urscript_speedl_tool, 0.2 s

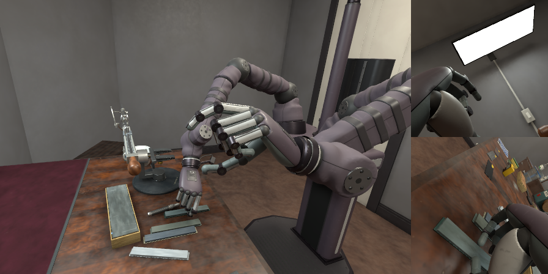R -43 495 630, -25 97 -7, 29 0 -96, 8, tips 16 24 122, 17 58 123, 7 36 68, -9 36 59, -23 34 53. L 1 139 341, -95 33 -2, 32 94 11, 45, tips 15 1 140, 15 -84 140, 7 -35 80, -9 -32 70, -22 -32 63. Camera 500, 1 33 94, 100 -4 0

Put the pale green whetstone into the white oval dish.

speedl(in_tool([0.051, -0.013, -0.016, -0.03, 0.00, -0.07]), a=5) # right
rq_move(255) # right
set_thumb([0.000, 0.000, 0.000]) # right
set_index([0.000, 0.000, 0.000]) # right
set_middle([0.000, 0.000, 0.000]) # right
set_ring([0.000, 0.000, 0.000]) # right
set_little([0.000, 0.000, 0.000]) # right
speedl(in_tool([0.000, 0.000, 0.000, 0.00, 0.00, 0.00]), a=5) # left
rq_move(154) # left
set_thumb([0.000, 0.000, 0.000]) # left
set_index([0.000, 0.000, 0.000]) # left
set_middle([0.000, 0.000, 0.000]) # left
set_ring([0.000, 0.000, 0.000]) # left
set_little([0.000, 0.000, 0.000]) # left
